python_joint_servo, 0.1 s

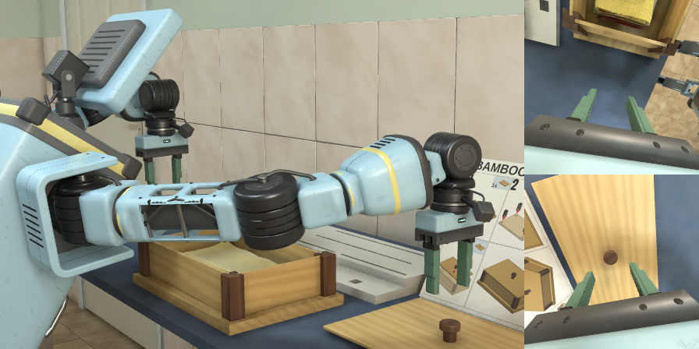R joints 131 65 -82 52 -97 104 -104, 532 -639 112, -2 -1 -100, -100 -1 2, 62. L joints 149 30 -87 116 115 -93 -2, 400 85 183, 1 -1 -100, -100 0 -1, 53. Torso joints 295. Base. Camera -398 -1457 503, 56 81 -17, 82 -57 -2
right.servo_j([2.292, 1.128, -1.438, 0.907, -1.694, 1.812, -1.811])
right.gripper.move(0.062)
left.servo_j([2.595, 0.520, -1.523, 2.021, 2.015, -1.629, -0.042])
left.gripper.move(0.053)
torso.move(0.295)
base.move(0.000, 0.000, 0.000)

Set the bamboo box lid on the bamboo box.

right.servo_j([2.289, 1.127, -1.438, 0.904, -1.695, 1.807, -1.812])
left.servo_j([2.595, 0.518, -1.523, 2.020, 2.015, -1.629, -0.042])
